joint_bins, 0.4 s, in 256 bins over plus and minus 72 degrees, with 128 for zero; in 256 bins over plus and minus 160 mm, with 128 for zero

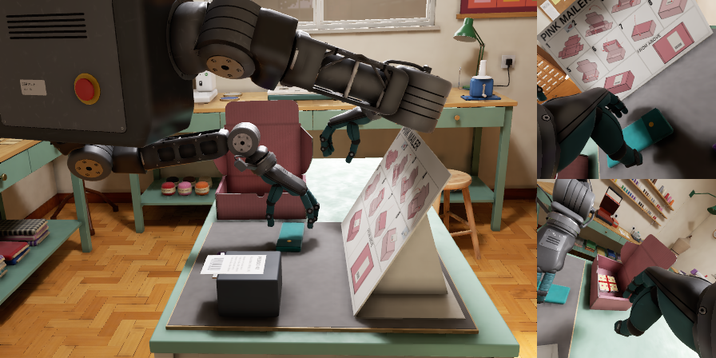R joints 49 58 -55 83 114 -65 -71, 551 -288 993, 4 17 -98, 20 96 18, 46, tips 15 17 125, 21 78 125, 4 77 125, -12 78 122. L joints 33 -2 -71 86 33 -61 -4, 361 -222 876, 0 1 -100, -26 97 1, 77, tips 15 -1 124, 21 -93 126, 4 -93 125, -13 -94 122. Torso joints 441. Base. Camera -751 -615 1362, 88 35 -31, 36 -93 -3

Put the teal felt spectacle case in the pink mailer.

128 128 128 128 128 128 128 121 128 128 128 128 128 128 128 128 128 128 128 128 126 128 127 122 127 135 125 204 128 128 128 128 128 128 128 128 128 128 128 128 128 128 128 128
